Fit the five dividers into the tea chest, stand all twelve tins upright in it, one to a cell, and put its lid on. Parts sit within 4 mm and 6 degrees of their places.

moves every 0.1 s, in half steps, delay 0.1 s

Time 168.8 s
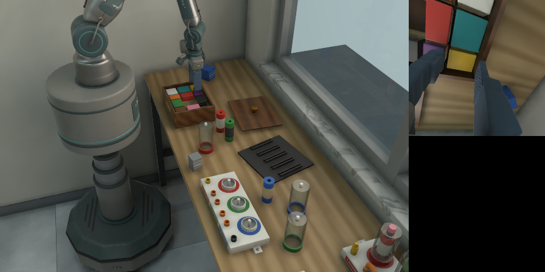C539 R486731638494598517469482593053e457579616

R500404494
R503402478500500500492
R514424446500496500500
R522456415499494502500
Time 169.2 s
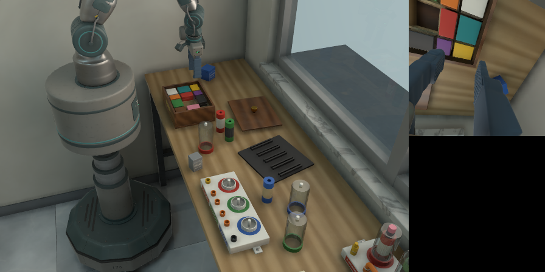C539 R486713635495598517468482593053e444569611

R530482394501492503500
R531494388499492502500
R529500387500492500500
R528500389500492500500
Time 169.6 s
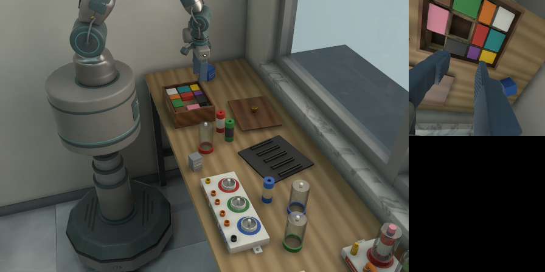C539 R492709615493598518463481591045e443567600

R530500387500492500500
R530500387497492501500
R529500388497492501500
R530500389500492500500
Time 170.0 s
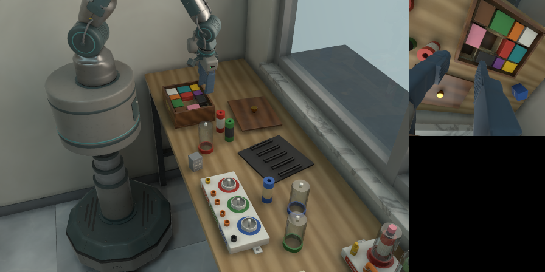C539 R498709592492598518459480589045e447569589

R530500388500492500500
R529500390500492500500
R530500390498492499500
R530500390498492499500
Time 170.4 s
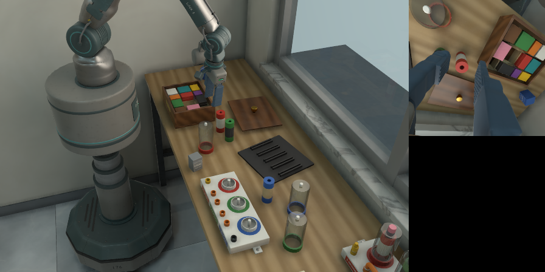C539 R505709567490598519453479586045e452574574

R529500391497492501500
R530498391499492502500
R530498391500492500500
R529502396500492500500
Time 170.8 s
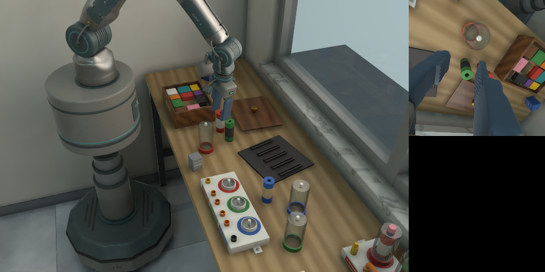C539 R511709547489598518449479584045e455579566

R519516423498494499500
R512530455498496499500
R504524483
R501510496
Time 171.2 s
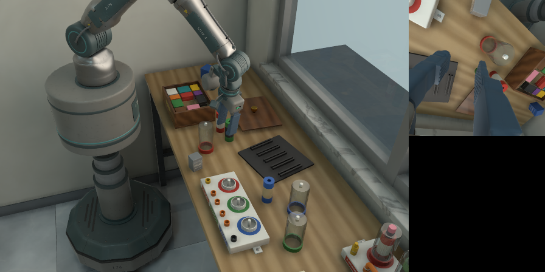C539 R515713533488598518446478581045e459587557

hold
hold
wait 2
R498496506
hold
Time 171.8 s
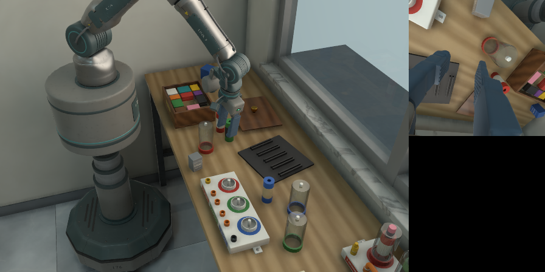C539 R515714533489598518446479582045e460588556

hold
hold
B499500500
B491498500
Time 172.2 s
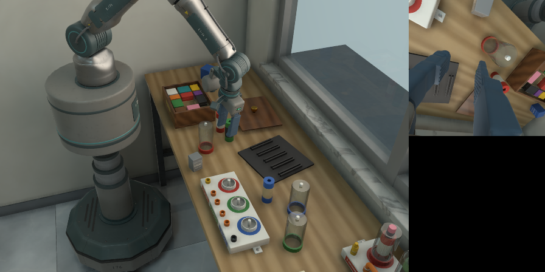C539 R515714533489598518446479582045e460588557

B476494500
B460490501
B450488501
B447488501
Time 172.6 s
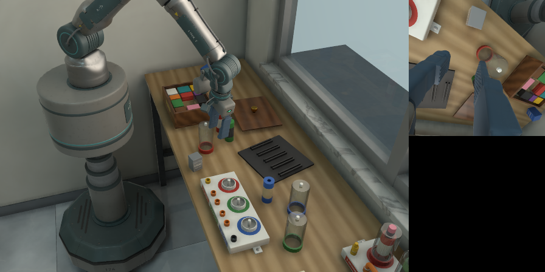C539 R501714529489598518446479581045e446587552

B453489500
B466492500
B483496500
hold
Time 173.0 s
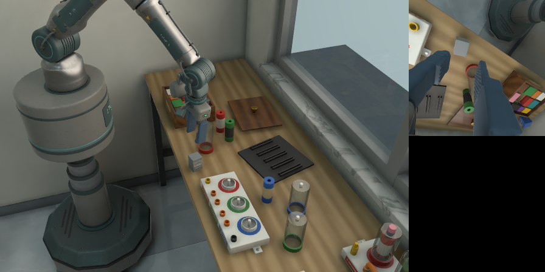C539 R487714524489598518446479581045e433588547

hold
hold
hold
hold
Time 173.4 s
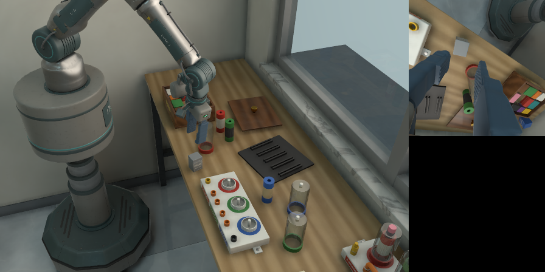C539 R488714524488598518446479581045e433588547

hold
hold
R497528501
R498562499
